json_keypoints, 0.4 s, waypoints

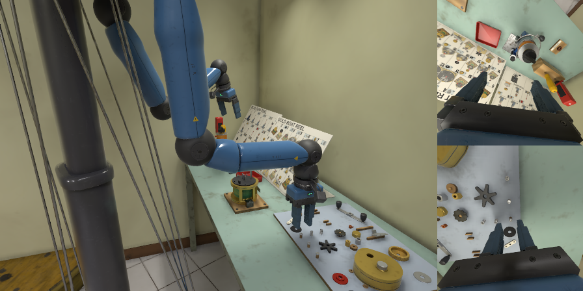R 385 -334 65, 0 0 -100, -94 35 0, 31. L 575 216 303, 29 0 -96, 0 100 0, 94. Base. Camera -227 -725 527, 58 76 -30, 79 -62 -3
{"right": {"points": [385.0, -334.8, 184.9, 409.1, -343.2, 65.0, 361.5, -325.7, 64.9]}, "left": {"points": [539.9, 216.0, 417.5, 575.1, 272.7, 302.7, 575.1, 158.7, 302.9]}, "base": [0.0, 0.0, 0.000]}

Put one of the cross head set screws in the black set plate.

{"right": {"points": [385.1, -334.9, 181.3, 408.9, -343.5, 61.3, 361.3, -326.0, 61.3]}, "left": {"points": [539.9, 216.1, 417.5, 575.1, 272.9, 302.7, 575.1, 158.9, 302.9]}, "base": [0.1, 0.0, 0.000]}
